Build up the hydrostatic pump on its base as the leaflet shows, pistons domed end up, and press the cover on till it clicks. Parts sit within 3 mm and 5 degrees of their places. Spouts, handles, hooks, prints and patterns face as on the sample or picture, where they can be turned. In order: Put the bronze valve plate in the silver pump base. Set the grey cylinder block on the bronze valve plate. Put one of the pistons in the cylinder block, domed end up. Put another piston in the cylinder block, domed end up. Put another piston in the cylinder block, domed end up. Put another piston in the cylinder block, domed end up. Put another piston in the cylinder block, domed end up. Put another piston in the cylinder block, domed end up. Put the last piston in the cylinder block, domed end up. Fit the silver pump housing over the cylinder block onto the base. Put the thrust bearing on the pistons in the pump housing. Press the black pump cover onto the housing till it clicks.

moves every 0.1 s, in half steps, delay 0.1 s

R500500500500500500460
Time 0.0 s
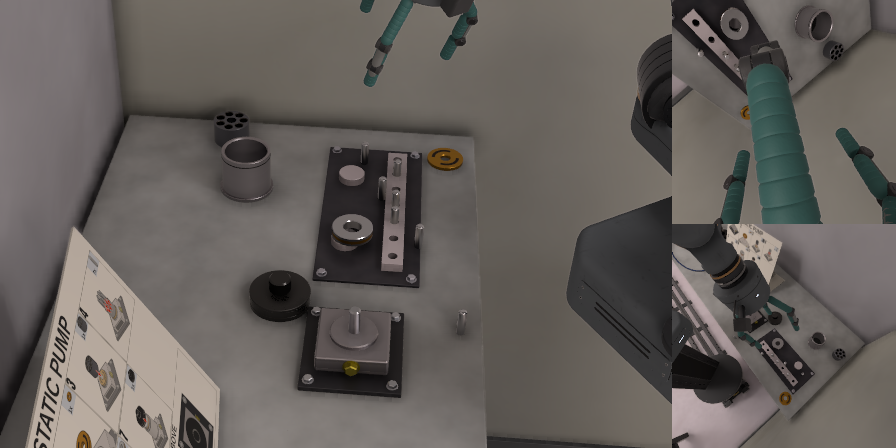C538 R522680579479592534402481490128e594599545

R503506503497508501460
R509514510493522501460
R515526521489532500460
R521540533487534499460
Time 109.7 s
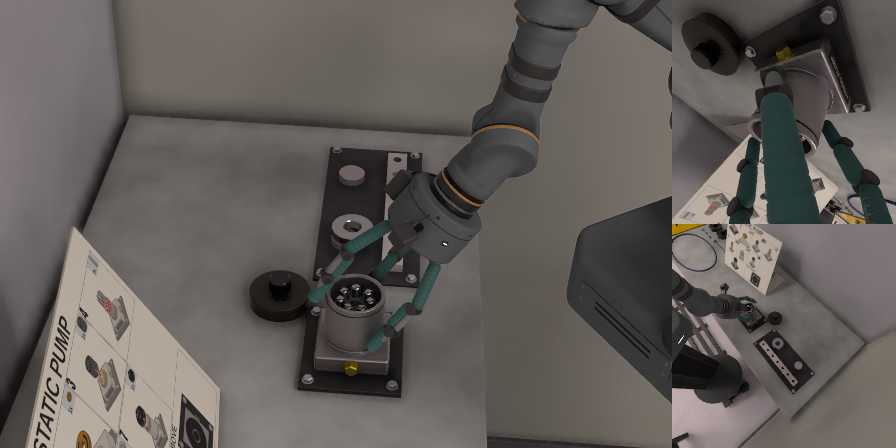C538 R509737514443582491581558512096e571621527

hold
R499494502
R500484504501502498500
R501462507
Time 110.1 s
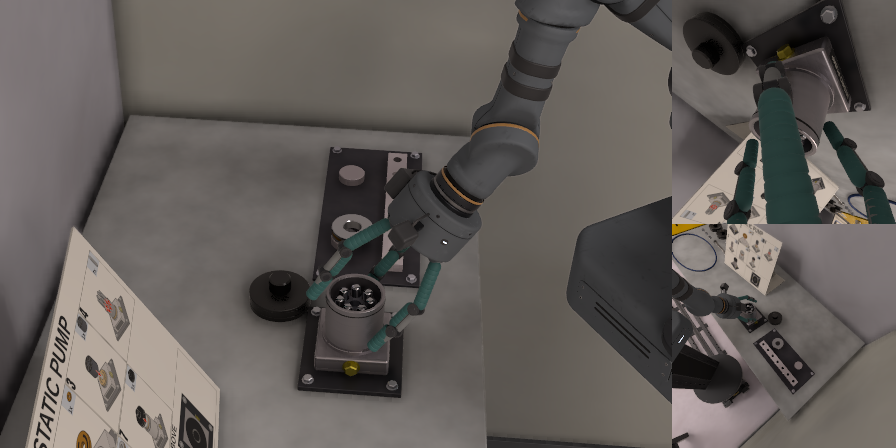C538 R509736515443582491581558512099e571621528

R500432504
R500414511
R500410526501500498500
R502436553501500492474
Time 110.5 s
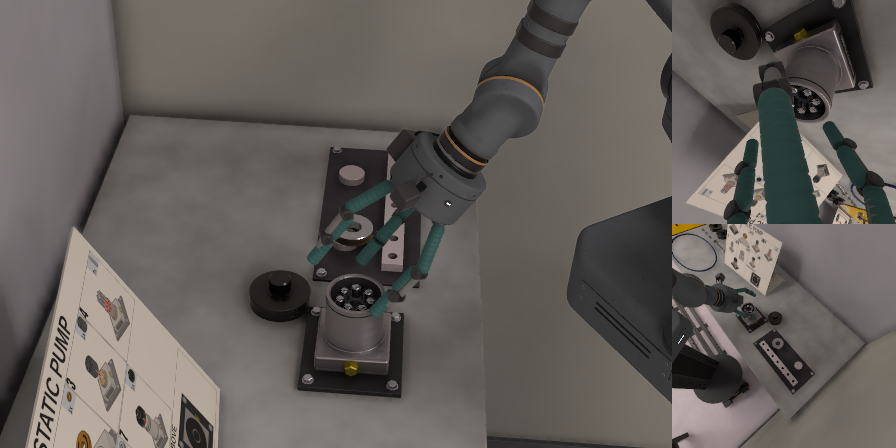C538 R509721517443582492581557511099e579611531

R501482581502500484500
R501520602504500476500
R501538611505500474500
R501542611505500474500
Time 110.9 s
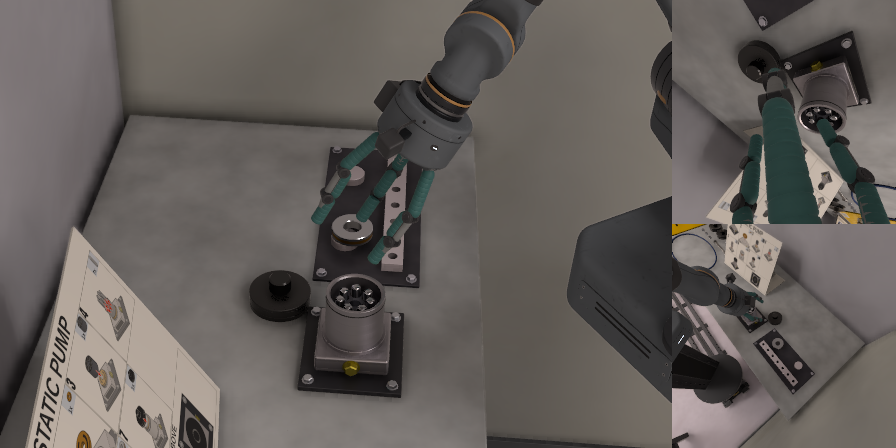C538 R509718534455589493588545512079e581606541

R503542612505500474500
R505542608506500474500
R504544604506502474500
R503548590506502474500
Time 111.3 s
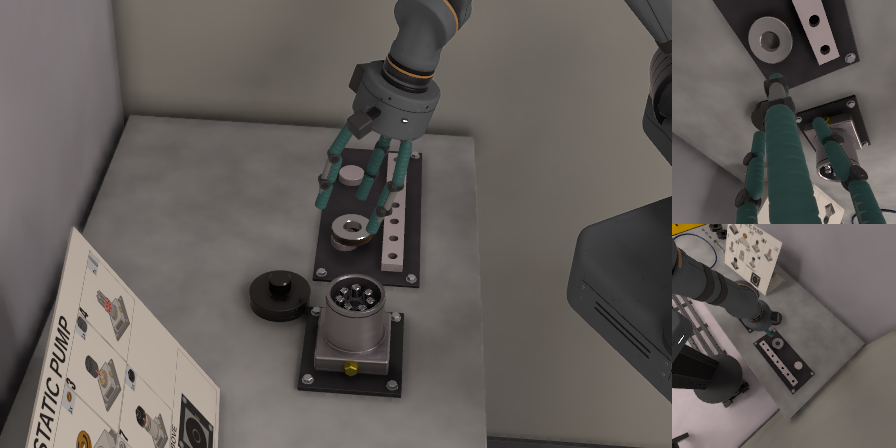C538 R510727558474596495595527514073e570611552

R502554568506502474500
R502554542506500474500
R501544518508500475500
R502528505507500479500
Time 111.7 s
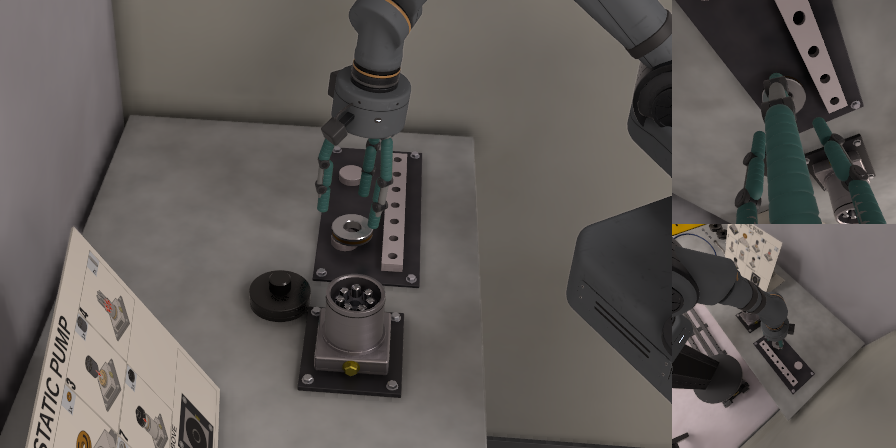C538 R511738571493600497599507514073e557621559

R500512500
hold
R500500500502500501500
hold
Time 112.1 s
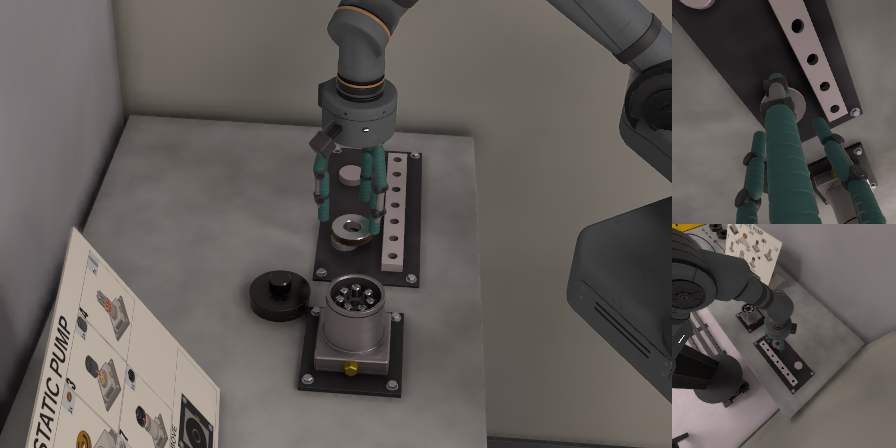C538 R512741571500600500599500514073e551624558

hold
hold
R499506497
R499514497
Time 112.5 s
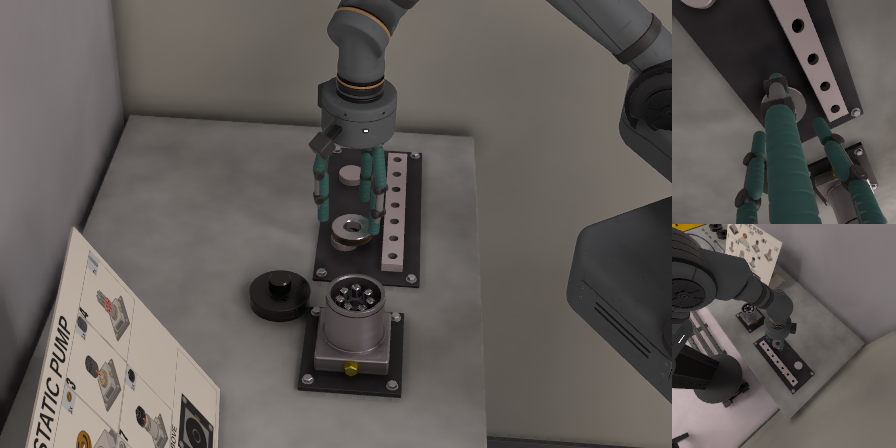C538 R511741571500600500599500514073e550624558

R499520497
R498520499
R500518500
R500514500
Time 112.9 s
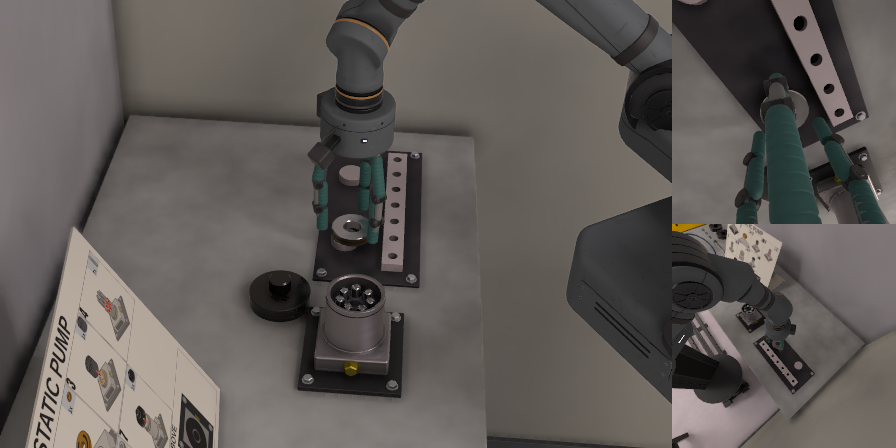C538 R511745571500600500599500514073e549626558

hold
hold
R500500500500502500478
hold
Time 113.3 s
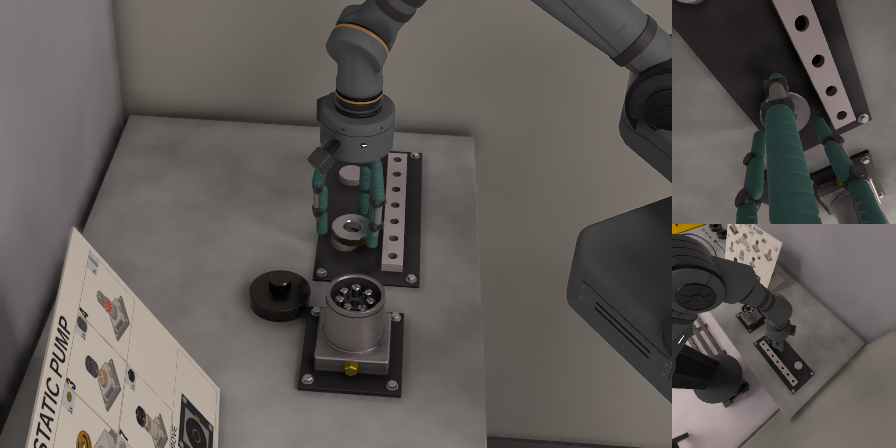C538 R511746571500600500599500514073e548628559

hold
hold
hold
hold
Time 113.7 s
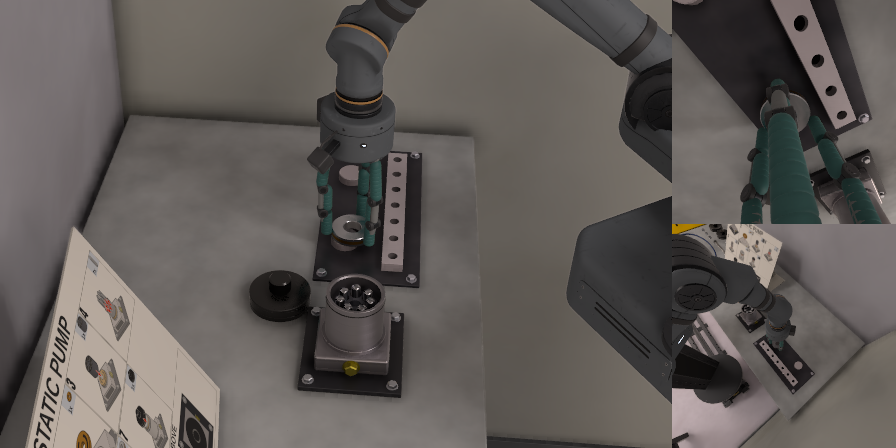C538 R511747571500600500599500513059e548628559

hold
hold
R500500500500500500490
hold
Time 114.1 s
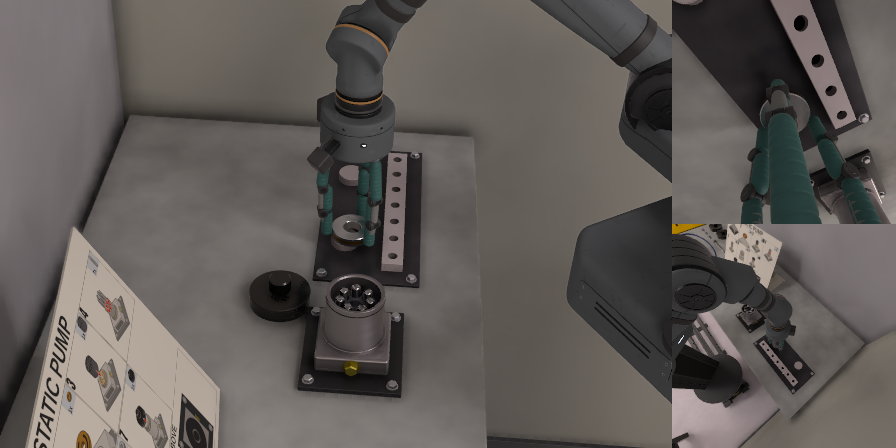C538 R511747571500600500599500513058e548628559

hold
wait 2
R500486500
R500470496
R500448480
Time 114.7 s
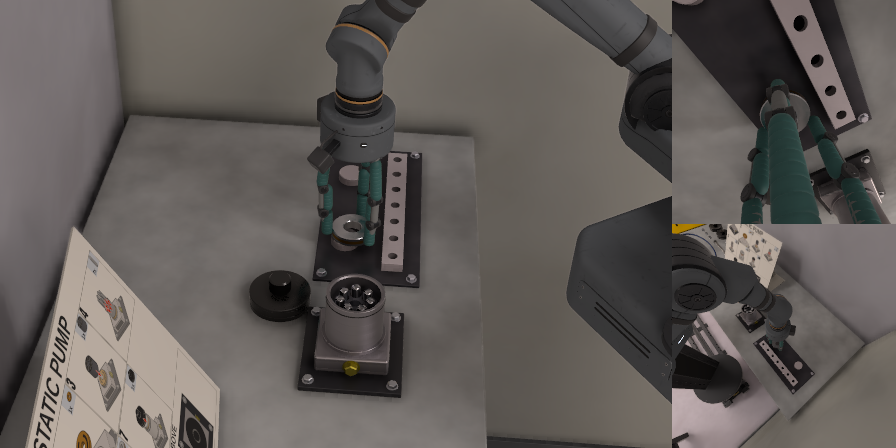C538 R511746571500600500599500513058e548627558

R501432457
R500434428
R500444407
R499454400
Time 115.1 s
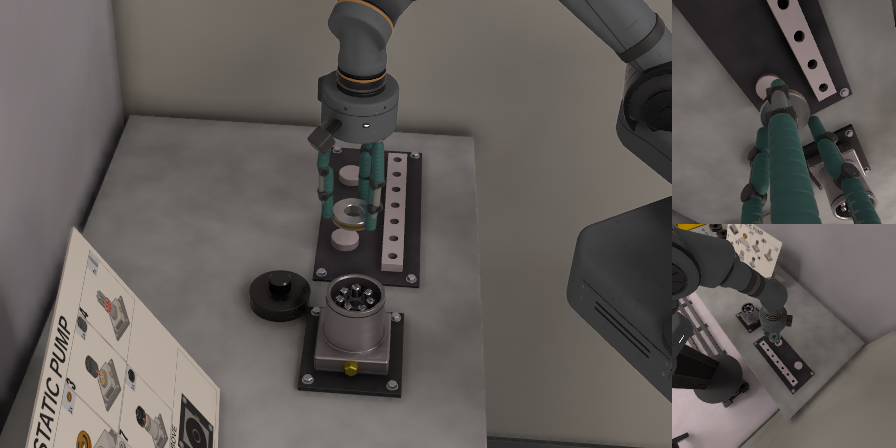C538 R511733562499600500599501513058e553619552

R498456397
R498458395
R500458396
R500460396
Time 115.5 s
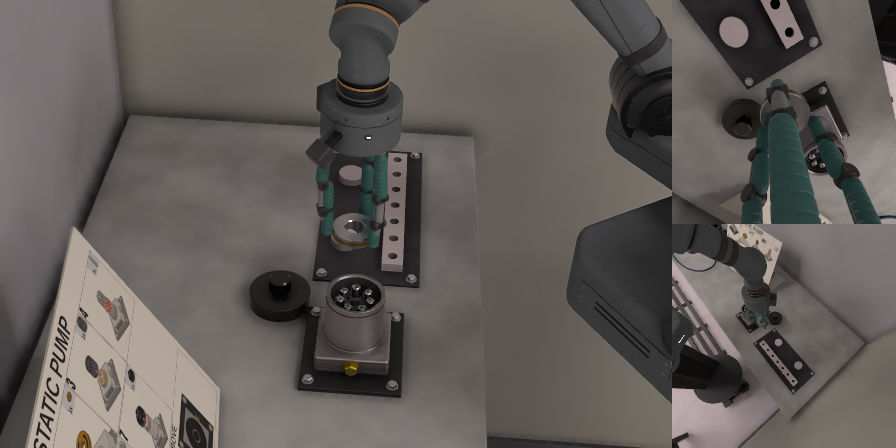C538 R510724540500600500599500513058e556612539

R499464400
R498486412
R498510432
R498526462
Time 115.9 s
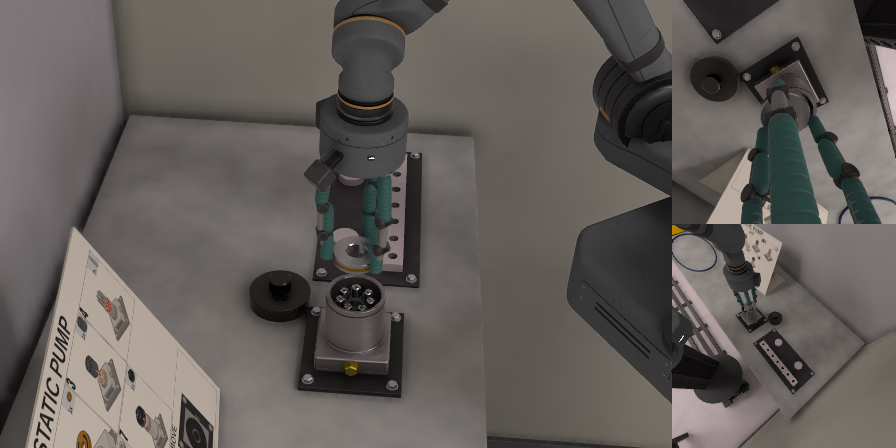C538 R510717519500600501599500513058e557609528

R499528487
R501518498
hold
R502498501
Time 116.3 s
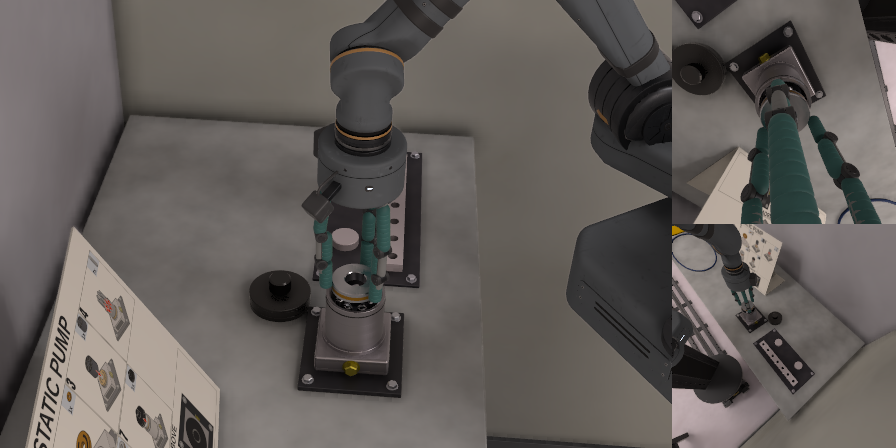C538 R510722514500600500599500513058e554611525

hold
hold
R500504500
R501510503502498501500
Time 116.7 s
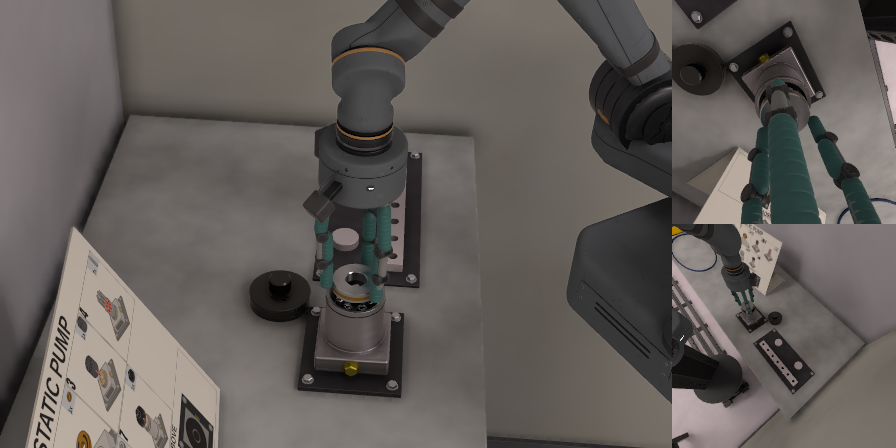C538 R510722514500600500599500513058e554611525

R501512503
R502510501
R500508500
R500506500
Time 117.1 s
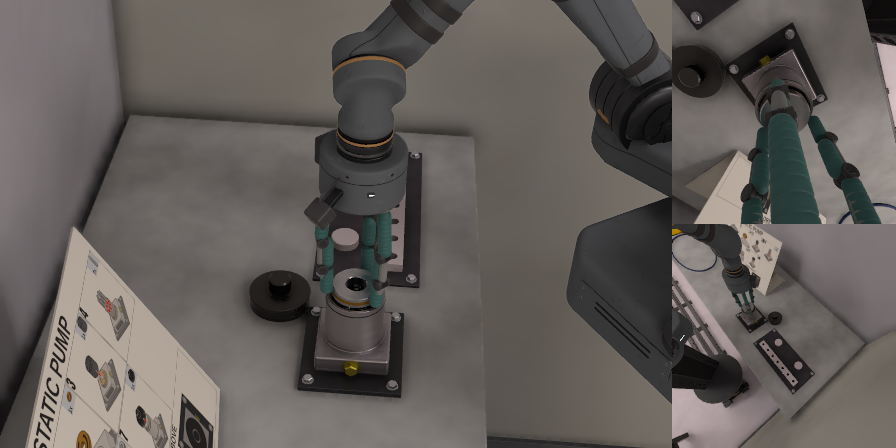C538 R510725514500600501599500514058e553612524

hold
hold
hold
R500500500500500500514
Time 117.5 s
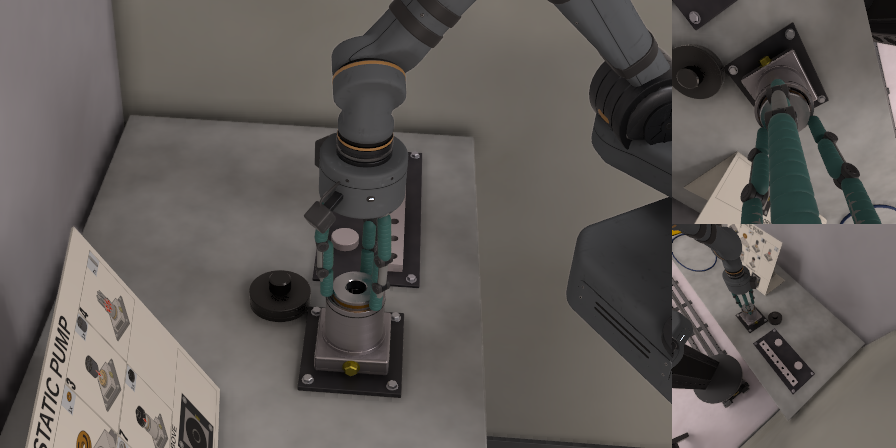C538 R510726514500600501599500514058e553612524

hold
hold
hold
hold
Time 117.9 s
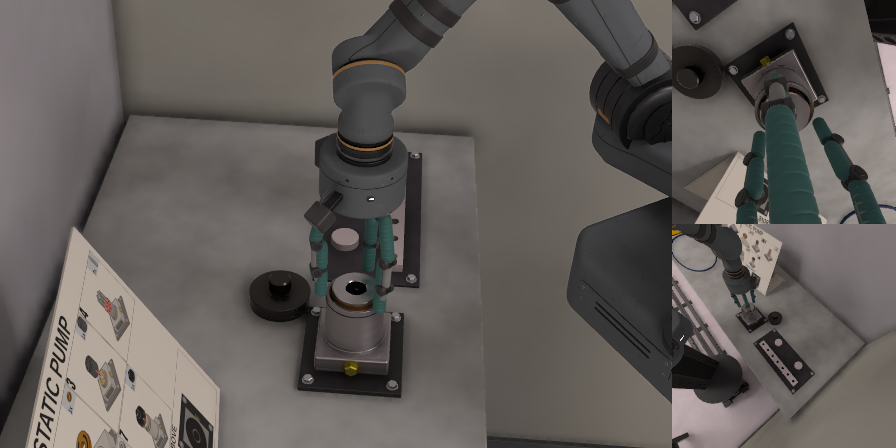C538 R510726514500600501599500514072e553612524

hold
R500494500
R500482500
R496462505
R486440514
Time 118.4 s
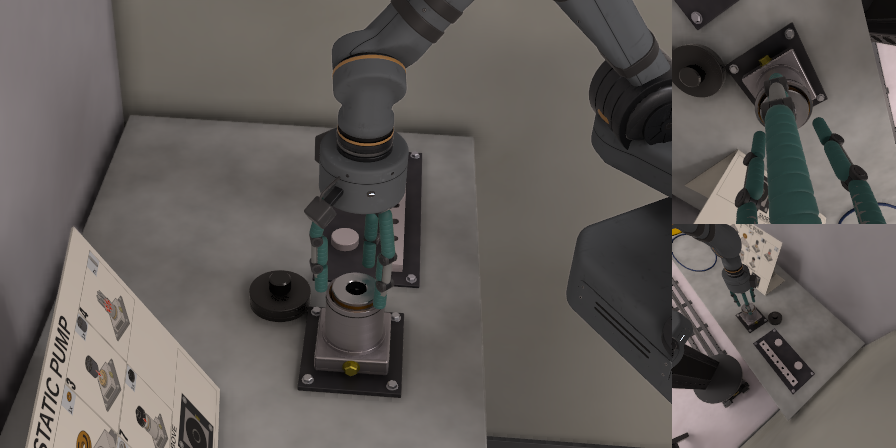C538 R510723514500600501599500514072e554611524

R469450533501500498474
R445488553
R429524570
R425542575
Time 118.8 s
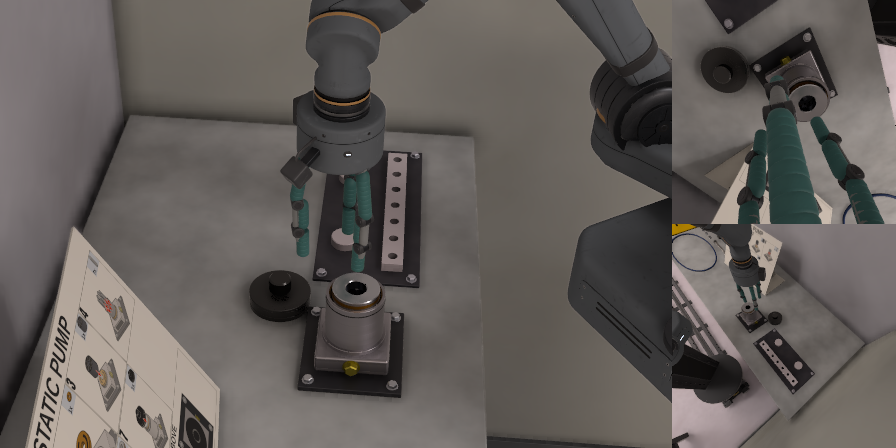C538 R501716523500600501599499514063e553611528

R433546567
R445550555
R457556541
R472562525
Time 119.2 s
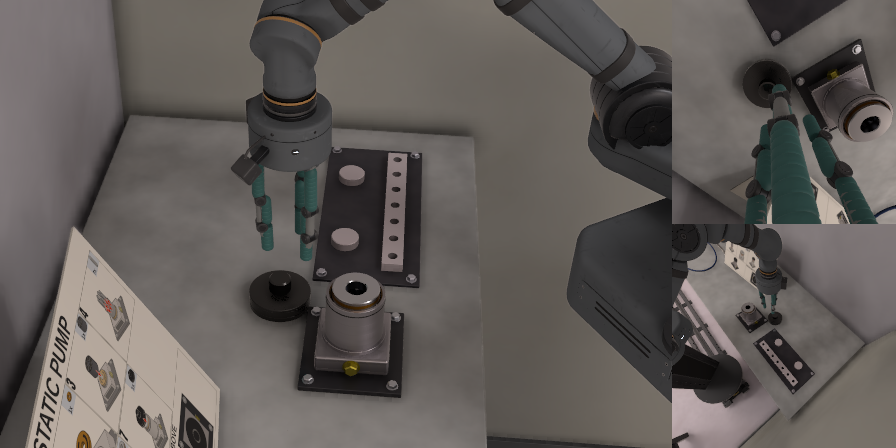C538 R488727536501600501599499514046e539621534

R486556514
R496544505
R499526502
R502512501499500502500
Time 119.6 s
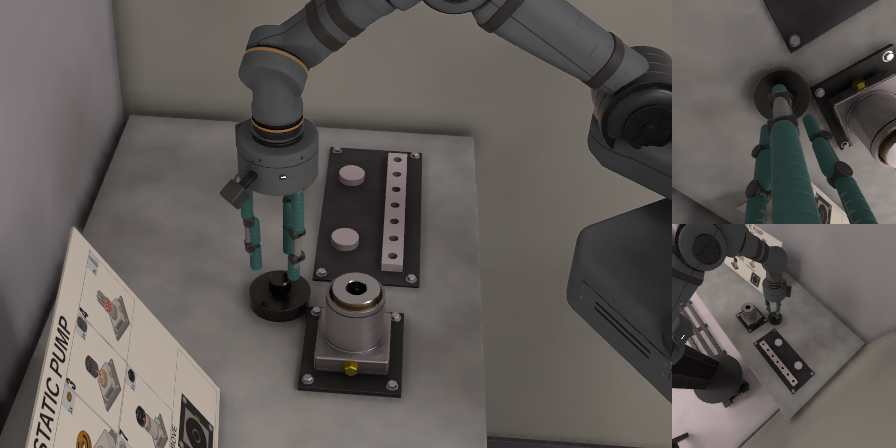C538 R486737539501600501599499514046e533629536

R500502500
hold
hold
R499510497500502500500
